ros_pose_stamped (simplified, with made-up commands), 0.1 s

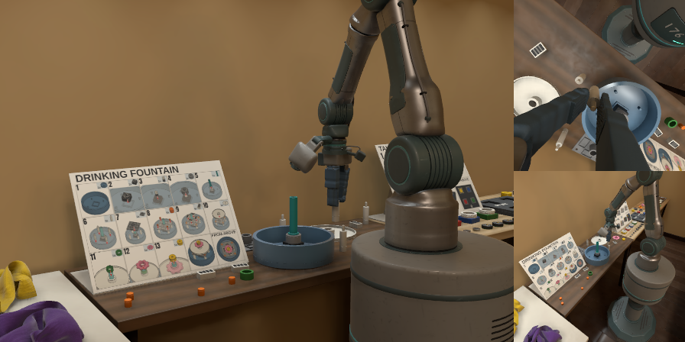R 389 -141 153, 0 1 -100, -16 99 1, 18. Base. Camera -619 1073 470, 73 -67 -14, -68 -74 -1
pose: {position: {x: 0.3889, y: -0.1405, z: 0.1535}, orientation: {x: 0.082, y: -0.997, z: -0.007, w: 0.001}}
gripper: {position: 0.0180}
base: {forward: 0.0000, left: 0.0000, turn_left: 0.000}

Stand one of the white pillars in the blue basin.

pose: {position: {x: 0.3879, y: -0.0962, z: 0.1375}, orientation: {x: 0.086, y: -0.996, z: -0.017, w: 0.002}}
gripper: {position: 0.0000}
base: {forward: 0.0000, left: 0.0001, turn_left: 0.000}
